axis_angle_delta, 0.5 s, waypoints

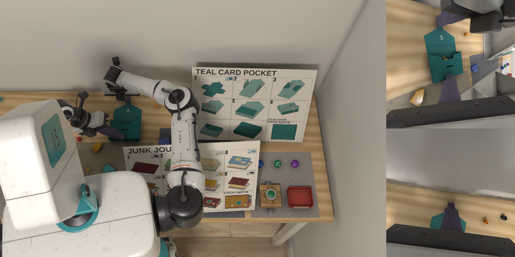R 620 -110 815, 23 -4 -97, -19 -98 0, 0. L 452 -63 840, -9 -57 -82, -17 -80 57, 0. Base. Camera -191 -219 2151, 43 -8 -90, -20 -98 -1

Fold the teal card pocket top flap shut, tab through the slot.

right position: -0.1 0.0 -0.3; rotation: 0.15 0.99 0.00 5.4
left position: 0.0 0.1 -0.7; rotation: 0.97 0.08 0.24 0.8; gripper: 0.0
base: 0.0 0.0 0.0
